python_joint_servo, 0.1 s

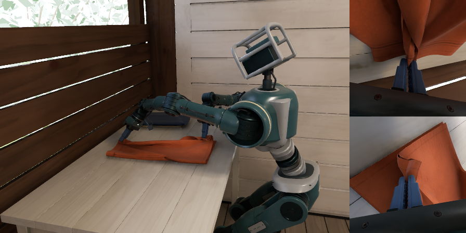R joints 70 42 -69 124 -83 70 -101, 328 -16 851, -14 59 -79, 6 81 59, 4. L joints 102 4 -125 47 -97 73 -128, 696 177 843, 43 46 -78, -21 89 41, 5. Torso joints 244. Base. Camera -273 1314 1395, 48 -83 -29, -87 -49 -3
right.servo_j([1.225, 0.726, -1.198, 2.171, -1.441, 1.228, -1.765])
right.gripper.move(0.004)
left.servo_j([1.779, 0.067, -2.183, 0.815, -1.700, 1.277, -2.229])
left.gripper.move(0.005)
torso.move(0.244)
base.move(0.000, 0.000, 0.000)

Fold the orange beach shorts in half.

right.servo_j([1.173, 0.791, -1.191, 2.171, -1.427, 1.202, -1.834])
right.gripper.move(0.000)
left.servo_j([1.758, 0.034, -2.192, 0.776, -1.708, 1.281, -2.244])
left.gripper.move(0.000)
